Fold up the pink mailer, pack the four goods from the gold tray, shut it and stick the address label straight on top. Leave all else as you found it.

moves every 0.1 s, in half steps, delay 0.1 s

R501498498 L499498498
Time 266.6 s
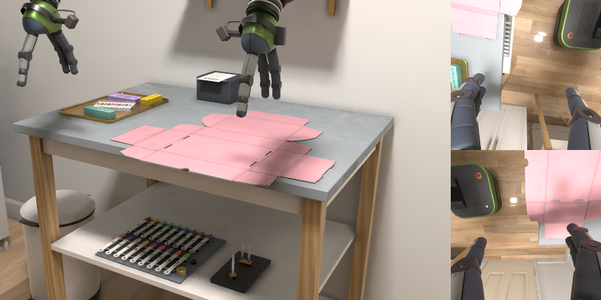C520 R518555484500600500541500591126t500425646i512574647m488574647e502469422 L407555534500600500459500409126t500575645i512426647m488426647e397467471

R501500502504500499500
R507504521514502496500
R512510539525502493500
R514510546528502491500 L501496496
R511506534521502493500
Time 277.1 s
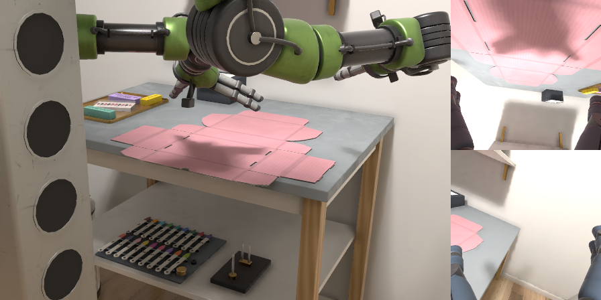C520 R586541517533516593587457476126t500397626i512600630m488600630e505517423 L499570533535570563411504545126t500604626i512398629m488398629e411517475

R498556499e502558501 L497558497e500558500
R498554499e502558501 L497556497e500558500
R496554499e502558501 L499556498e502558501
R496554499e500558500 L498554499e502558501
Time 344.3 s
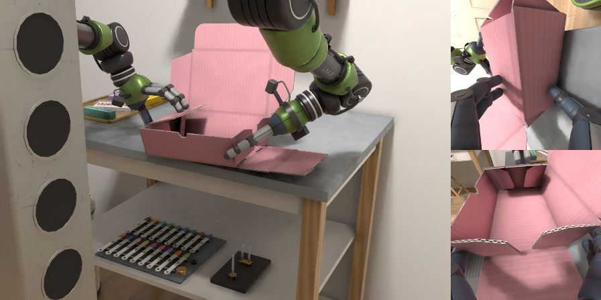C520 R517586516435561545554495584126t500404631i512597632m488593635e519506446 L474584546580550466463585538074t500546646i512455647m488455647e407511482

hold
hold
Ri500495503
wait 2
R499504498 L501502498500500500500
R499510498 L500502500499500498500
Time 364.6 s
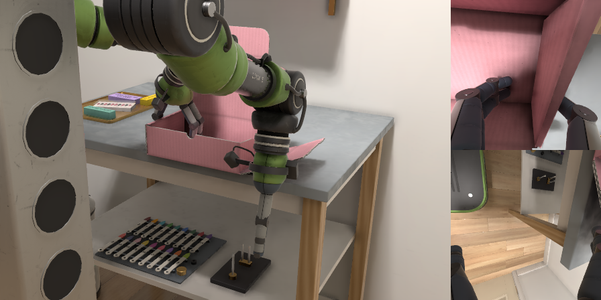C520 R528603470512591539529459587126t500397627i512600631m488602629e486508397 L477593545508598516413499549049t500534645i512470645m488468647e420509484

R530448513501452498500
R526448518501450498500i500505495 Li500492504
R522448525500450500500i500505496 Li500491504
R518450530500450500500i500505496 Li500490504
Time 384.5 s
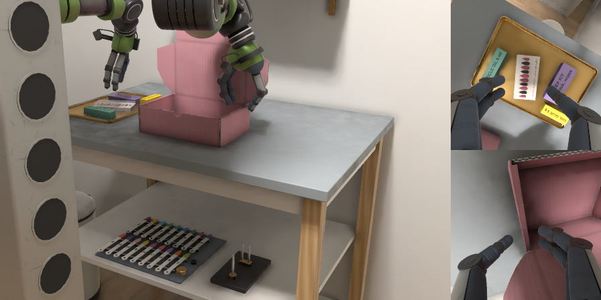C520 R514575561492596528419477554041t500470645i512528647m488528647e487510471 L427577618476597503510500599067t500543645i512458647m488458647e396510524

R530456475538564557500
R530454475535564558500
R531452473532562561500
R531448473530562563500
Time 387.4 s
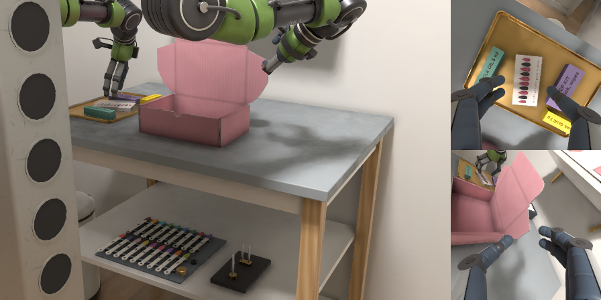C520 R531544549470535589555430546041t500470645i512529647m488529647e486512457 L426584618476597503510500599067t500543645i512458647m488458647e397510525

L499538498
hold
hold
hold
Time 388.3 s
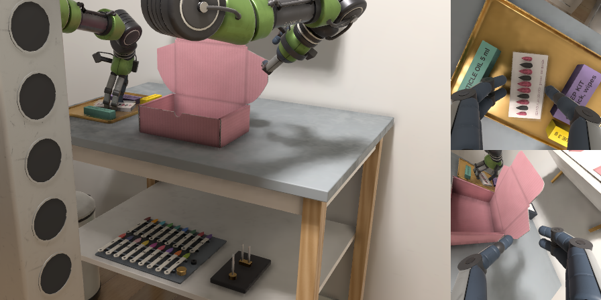C520 R531544549470535589555430546041t500470645i512529647m488529647e486512457 L425592618476597503510500599061t500539645i512462647m488462647e398509527

Lt500495500i500505500m500505500
Lt500495500i500505500m500505500
Lt500499500i500505500m500501500
Lt500497500i500502500m500502500
Lt500493499i500504499m500504499
Lt500490498i500506499m500507499
hold
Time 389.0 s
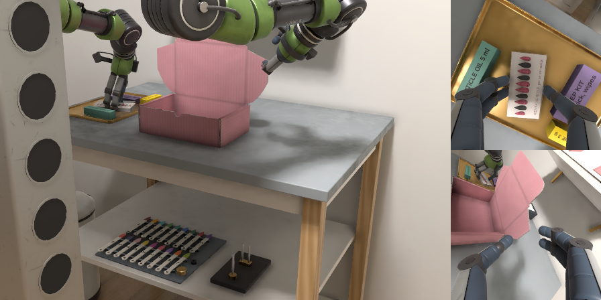C520 R531544549470535589555430546041t500470645i512529647m488529647e486512457 L425592618476597503510500599053t500535646i512466647m488465647e398509527

Lt500491498i500508499m500508499
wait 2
L499488498
L499476498
L499456498
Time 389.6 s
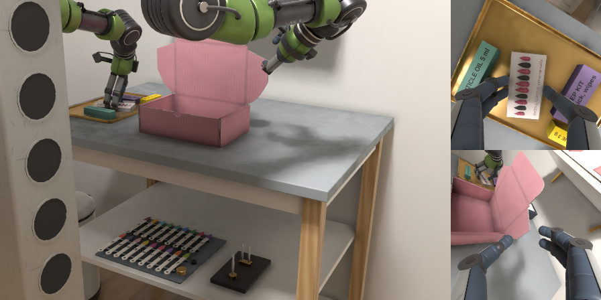C520 R531544549470535589555430546041t500470645i512529647m488529647e486512457 L425592618476597503510500599052t500534645i512466647m488466647e398509527

L501440498501496498500
L505442497506474485500
L509452496513448468500
L513466499519426456500
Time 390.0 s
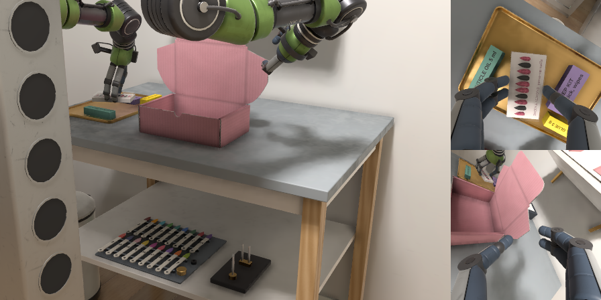C520 R531544549470535589555430546041t500470645i512529647m488529647e486512457 L426584618477597503507499600052t500534645i512466647m488466647e397510525

L518470503521416450500
L521474506522414446500
L524474509521416443500
L528476512519416441500
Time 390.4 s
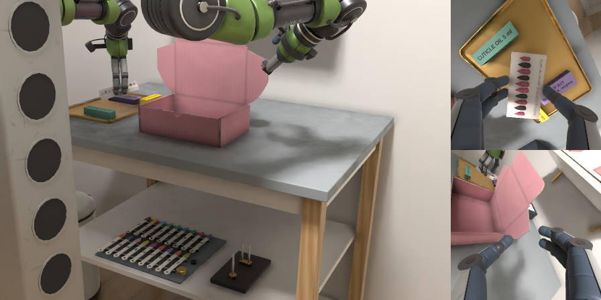C520 R531544549470535589555430546041t500470645i512529647m488529647e486512457 L429580618501600509464492593052t500534645i512466647m488466647e395511522

L530478513518418439500
L530480513514418437500
L530482511511420434500
L530484511509420434500
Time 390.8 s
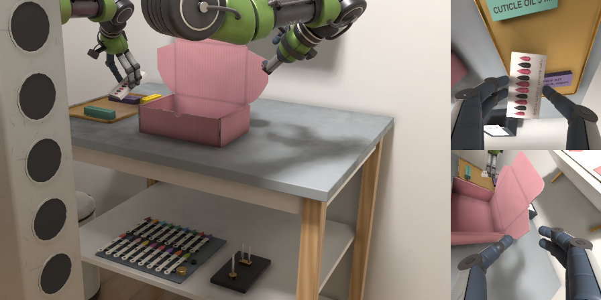C520 R531544549470535589555430546041t500470645i512529647m488529647e486512457 L434576620525594525426502567052t500534645i512466647m488466647e393511519

L529488508505420433500
L526492505501420434500
L522492504497420432500
L518496501494420434500
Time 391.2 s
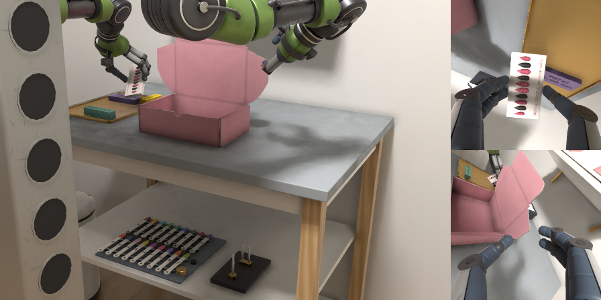C520 R531544549470535589555430546041t500470645i512529647m488529647e486512457 L439574623542579543410531531052t500534645i512466647m488466647e392511517

L517498499490420435500
L514502494487420436500
L512504489483420435500
L507508483481420436500
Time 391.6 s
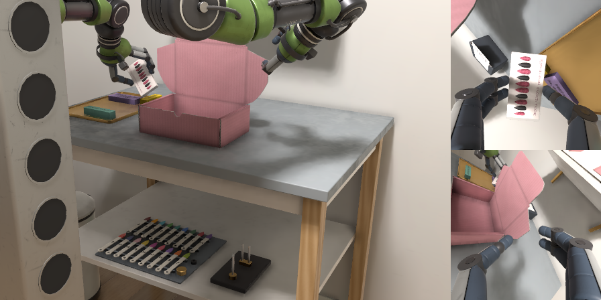C520 R531544549470535589555430546041t500470645i512529647m488529647e486512457 L443573623546565560423563491052t500534645i512466647m488466647e391511515

L504510478479418438500
L503510474477418441500
L502510471475418443500
L502510465473418442500
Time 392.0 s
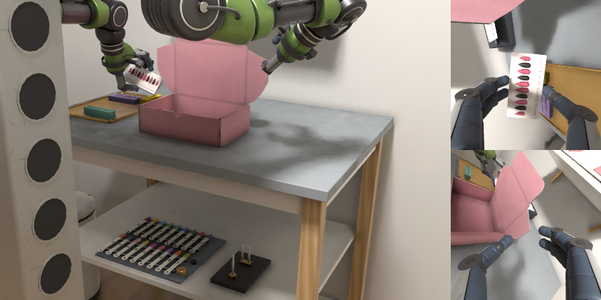C520 R531544549470535589555430546041t500470645i512529647m488529647e486512457 L444575621537558573461581456052t500534645i512466647m488466647e390512513

L499508460472416444500
L497506453472416446500
L496502451471416448500
L497496445471414450500
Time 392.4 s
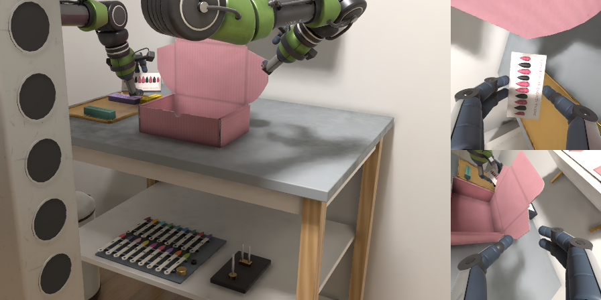C520 R531544549470535589555430546041t500470645i512529647m488529647e486512457 L444576615520560578511577438052t500534645i512466647m488466647e388512510

L498488443471414450500
L499482439470412452500
L502478434470412454500
L510474430467412455500
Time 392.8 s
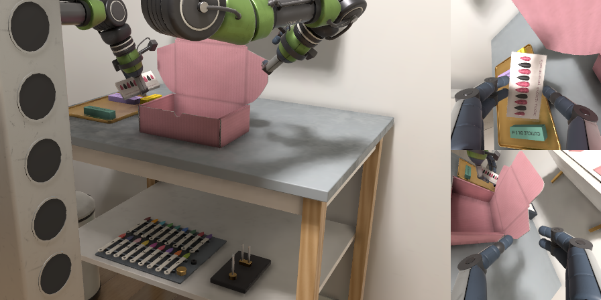C520 R531544549470535589555430546041t500470645i512529647m488529647e486512457 L443575607501569572559558444052t500534645i512466647m488466647e385512505

L520474425463414456500
L533474422460420457500
L547478418458426459500
L566484415456440464500
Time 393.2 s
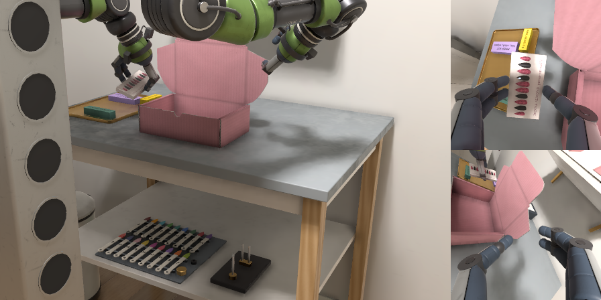C520 R531544549470535589555430546041t500470645i512529647m488529647e486512457 L445572595489583555591531471052t500534645i512466647m488466647e382511502

L583494414455456468500
L598502420459478476500
L605510426466496482500
L606516435474516488500
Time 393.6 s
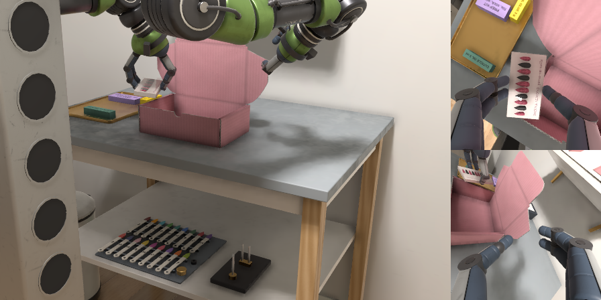C520 R531544549470535589555430546041t500470645i512529647m488529647e486512457 L457570581493595531599510494052t500534645i512466647m488466647e383511504

L604518443484530491500
L602520450492540493500
L599522454498548493500
L598520456502552492500
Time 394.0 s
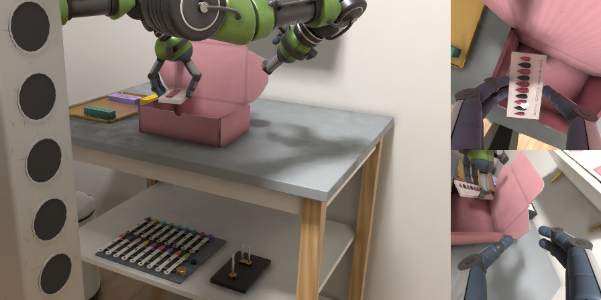C520 R531544549470535589555430546041t500470645i512529647m488529647e486512457 L475573572501598521598503481052t500534645i512466647m488466647e389512510

L593522458506552493500
L567538469504538493500
L537558481
L513574491501508498500
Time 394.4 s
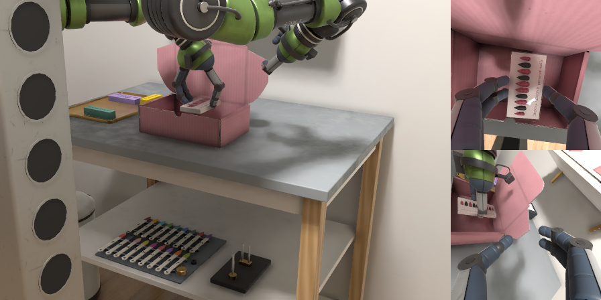C520 R531544549470535589555430546041t500470645i512529647m488529647e486512457 L490577565510597522590501456052t500534645i512466647m488466647e397511515

L503578497
L498566499
L496548499
hold
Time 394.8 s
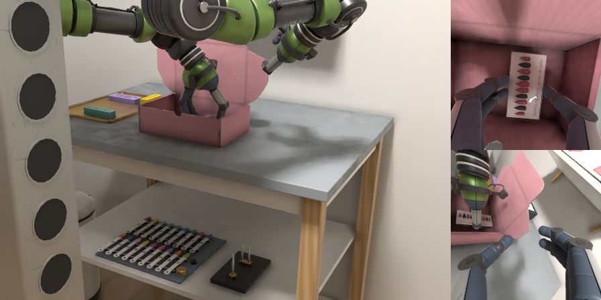C520 R531544549470535589555430546041t500470645i512529647m488529647e486512457 L492589564511597521588501453052t500534645i512466647m488466647e400511517

L498510499
L498502499
hold
hold
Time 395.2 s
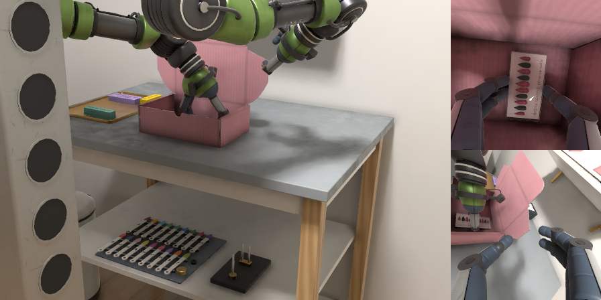C520 R531544549470535589555430546041t500470645i512529647m488529647e486512457 L492593565511597521588500453052t500534645i512466647m488466647e401510517

Lt500496499i500504499m500504499
Lt500499500i500500501m500501500
Lt500501500i500498500m500498500
Lt500502500i500497500m500497500
Lt500504500i500496500m500496500
hold
Lt500503500i500497500
hold
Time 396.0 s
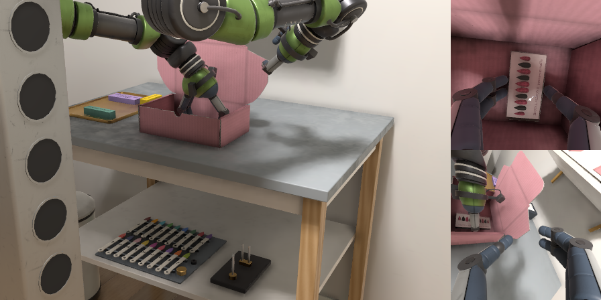C520 R531544549470535589555430546041t500470645i512529647m488529647e486512457 L492593565511597521588500453060t500539645i512462647m488462647e401510517

L498496499
L498492499
L498474499
L498448499
L499424498
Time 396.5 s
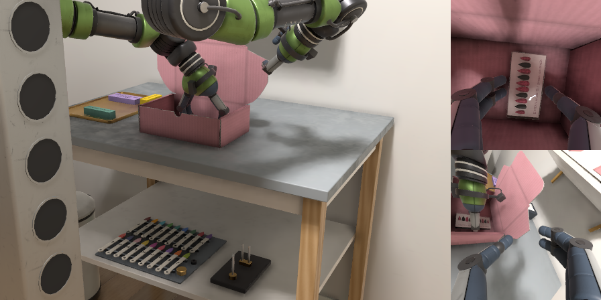C520 R531544549470535589555430546041t500470645i512529647m488529647e486512457 L492591565511597521588500453062t500540645i512460647m488461647e401510517

L499410498
L482420505500496500500
L453444520498488501500
L425466535497480503500
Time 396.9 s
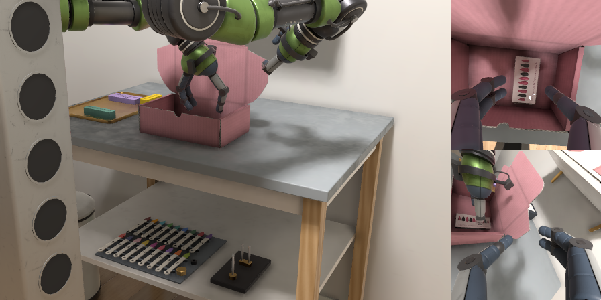C520 R531544549470535589555430545041t500470645i512529647m488529647e486512457 L490578565511597521588500453062t500540645i512460647m488461647e397511515

L407480542494476505500
L400484544494474505500
L397486545494474505500
L401486548492472506500
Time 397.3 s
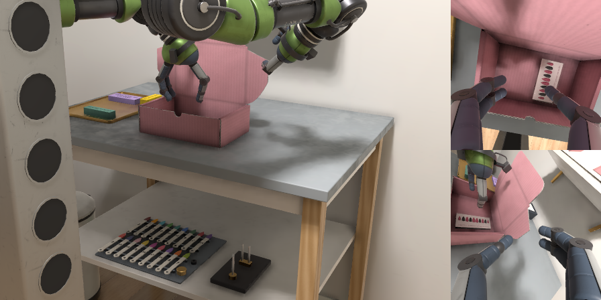C520 R531544549470535589555430546041t500470645i512529647m488529647e486512457 L476575571507598520594501465062t500540645i512460647m488461647e391512512

L401488553491472508500
L404492558491472508500
L403496561493472510500
L404502566490472514500
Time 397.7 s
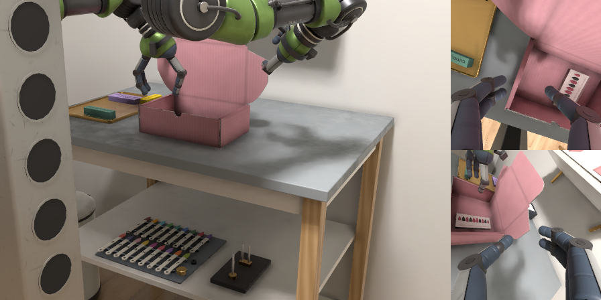C520 R531544549470535589555430546041t500470645i512529647m488529647e486512457 L461573580501599515598503479062t500540645i512460647m488461647e388512509

L402508572489470516500
L404516580489466518500
L408524588489458518500
L419526599488448513500
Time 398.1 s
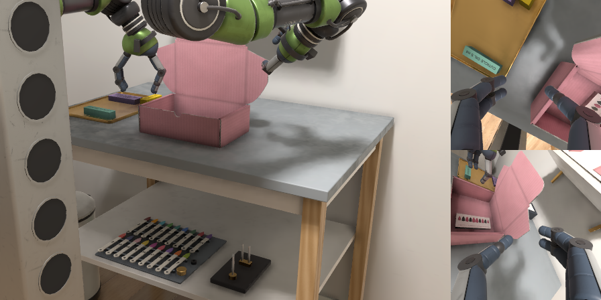C520 R531544549470535589555430546041t500470645i512529647m488529647e486512457 L445575591491599508599510496062t500540645i512460647m488461647e390512512

L433528610487438502500
L448524620488426492500
L461516628489418482500
L468506632488412476500
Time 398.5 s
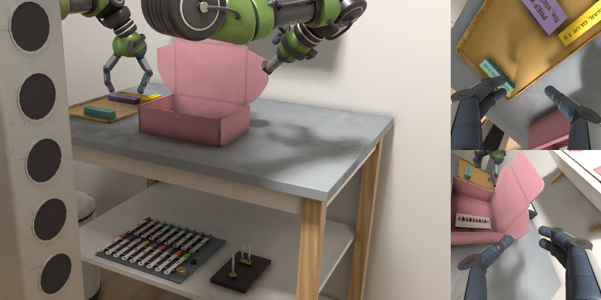C520 R531544549470535589555430546041t500470645i512529647m488529647e486512457 L435579609489599497595512529062t500540645i512460647m488461647e394510523

L468496632490410470500
L465486629489410468500
L457480625486410469500
L462480603489424474500
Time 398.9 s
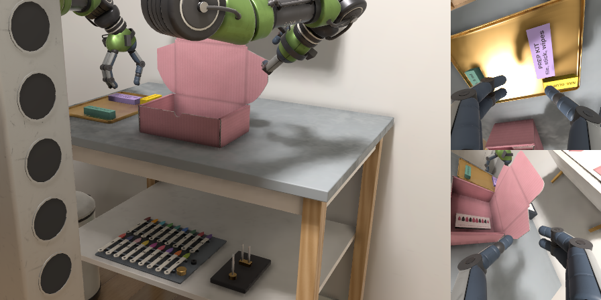C520 R531544549470535589555430546041t500470645i512529647m488529647e486512457 L430579629509599489571502571062t500540645i512460647m488461647e395507539

L472486567492450483500
hold
hold
hold
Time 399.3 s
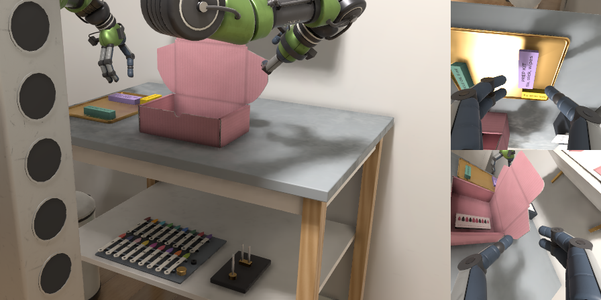C520 R530544549470535589555430546041t500470645i512529647m488529647e486512457 L426577641521597488549500587062t500540645i512460647m488461647e394503548

hold
hold
hold
L511532491500498500500t500495500i500505499m500505500
L519564485
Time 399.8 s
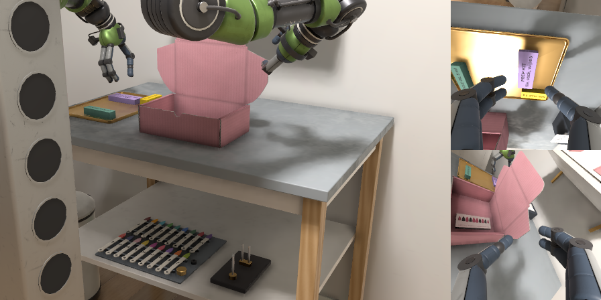C520 R531544549470535589555430546041t500470645i512529647m488529647e486512457 L426577641521597488548500587062t500540645i512460647m488461647e394503548

L520580483i500505500
L512572489500498500500t500497500
L504554495t500499500
L499536496
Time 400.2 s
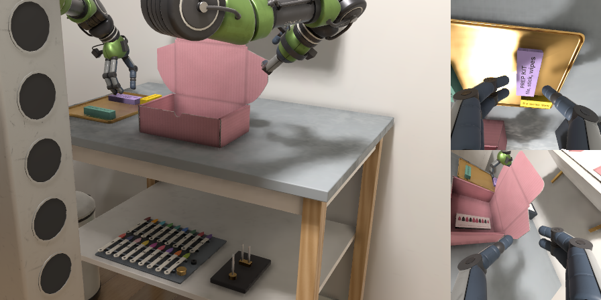C520 R531544549470535589555430546041t500470645i512529647m488529647e486512457 L429587639521597488548500588053t500535645i512465647m488466647e395502550

L499520498
hold
hold
hold
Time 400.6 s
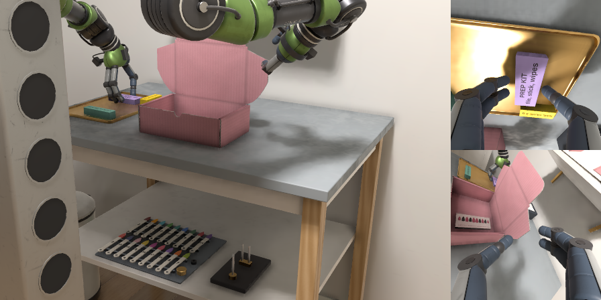C520 R531544549470535589555430546041t500470645i512529647m488529647e486512457 L429592639522597488547500588052t500535645i512466647m488466647e395501553

hold
Lt500495500i500505500m500505500
hold
Li500505500m500505500
Lt500496500i500505500m500505500
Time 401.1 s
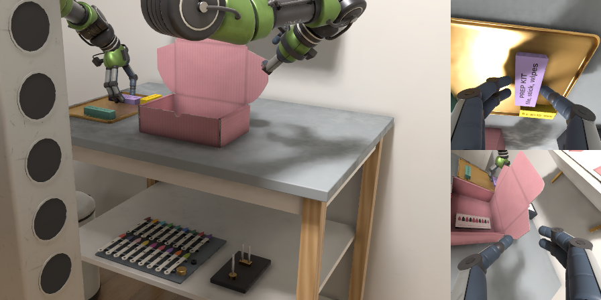C520 R531544549470535589555430546041t500470645i512529647m488529647e486512457 L429592639521597488547500588045t500531645i512469647m488469647e395501553

Lt500496500i500505500m500505500
Lt500496500i500505500m500505500
Lt500501500i500505500m500505500
Lt500498500i500502500m500502500
Lt500495499i500504499m500503499
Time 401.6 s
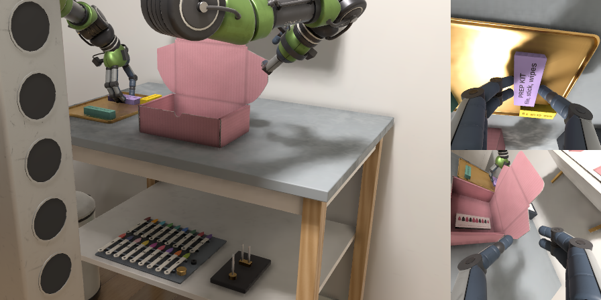C520 R531544549470535589555430546041t500470645i512529647m488529647e486512457 L429592639521597488547500588038t500528645i512474647m488474647e395501553

Lt500490497i500505498m500505498
Li500506498
Lt500490498i500507498m500507498
Lt500492498
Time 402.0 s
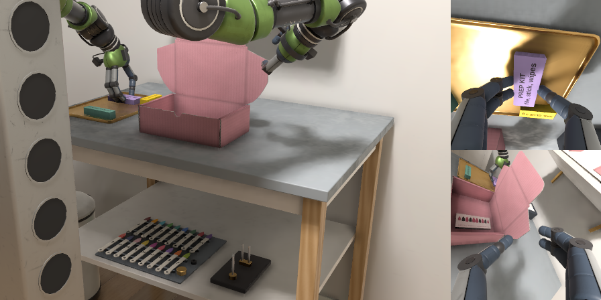C520 R531544549470535589555430546041t500470645i512529647m488529647e486512457 L429592639521597488547500588035t500526645i512474647m488474647e395501553

hold
hold
L501488498
L501476498
L501456498
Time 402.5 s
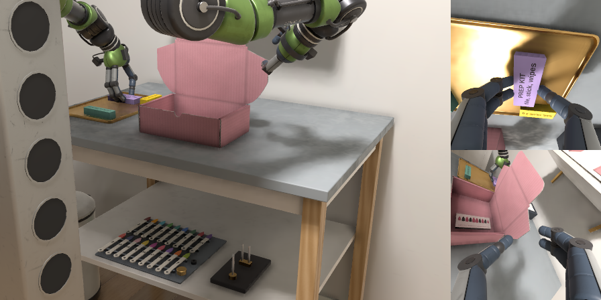C520 R531544549470535589555430546041t500470645i512529647m488529647e486512457 L429592639521597488547500588035t500526645i512474647m488474646e395501553

L501440496503504503500
L504442485518526511500
L509452469535550523500
L512464458545570532500
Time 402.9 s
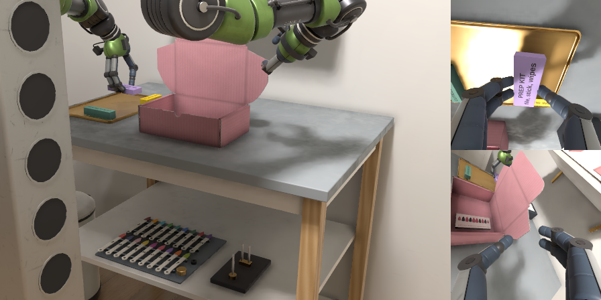C520 R531544549470535589555430546041t500470645i512529647m488529647e486512457 L429584638518598491553498585035t500526645i512474647m488474646e395503548

L513466454550580537500
L511466455548582541500
L508466457545584546500
L505468460542582550500
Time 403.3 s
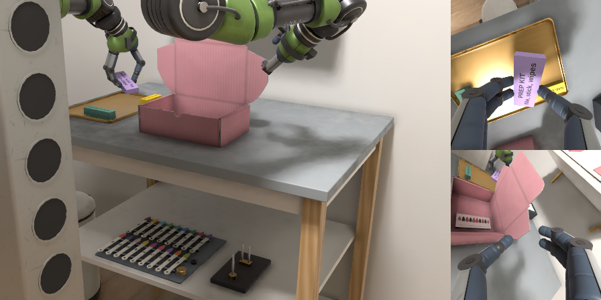C520 R531544549470535589555430546041t500470645i512529647m488529647e486512457 L431579632498599515584494554035t500526645i512474647m488474646e394508534

L505468462538584555500
L502470463534582556500
L502470463531582559500
L502472463526582562500
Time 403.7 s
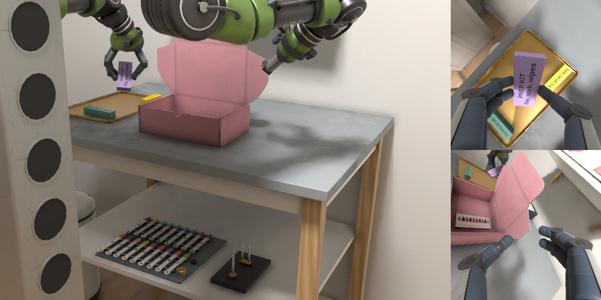C520 R531544549470535589555430546041t500470645i512529647m488529647e486512457 L431574626482590540598514512035t500526645i512474647m488474646e393510523

L504474464523582563500
L504476466520580566500
L504480464518578568500
L504480464515578569500
